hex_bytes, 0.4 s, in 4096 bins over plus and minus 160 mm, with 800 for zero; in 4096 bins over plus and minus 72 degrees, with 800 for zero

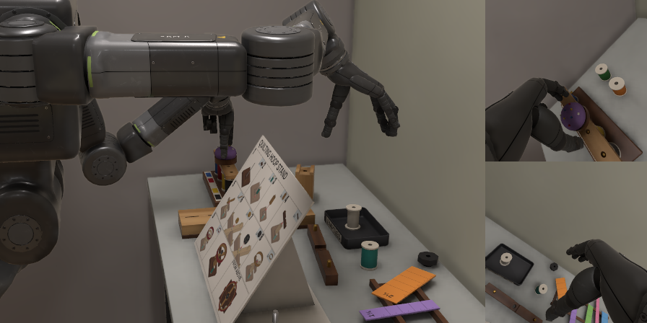R 211 371 1209, 0 100 0, 98 0 20, 96, tips 15 -12 123, 21 106 124, 4 106 125, -13 107 122, -28 104 102. L -45 517 1550, -1 100 0, -3 0 -100, 79, tips 15 -1 125, 24 -94 126, 6 -95 126, -10 -41 61, -22 -40 55. Base. Camera 638, 0 34 94, 100 0 0

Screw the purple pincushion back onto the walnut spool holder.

80580080080080080000080080080080080080080080080080080080080080080075286154880680693E29C80080080080080080080080080080280081D8017FF81E800800800
